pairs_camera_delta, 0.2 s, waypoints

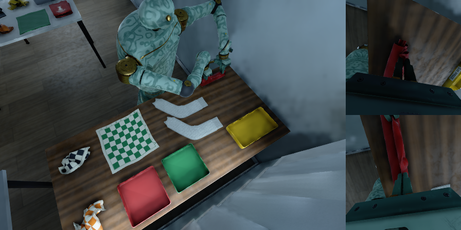R 246 -276 1159, 28 40 87, 49 72 -48, 2. L 376 -334 1192, 15 63 76, 48 63 -61, 6. Base. Camera 1005, 0 -42 -91

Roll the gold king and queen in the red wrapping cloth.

R: position x=-9 y=-12 z=+10 rotation rx=-2.2 ry=+1.2 rz=-0.6 grip=+1 | L: position x=-7 y=-12 z=+9 rotation rx=-4.7 ry=+2.0 rz=-0.9 grip=-1 | base forward=+0 left=+0 turn_left=+0.0
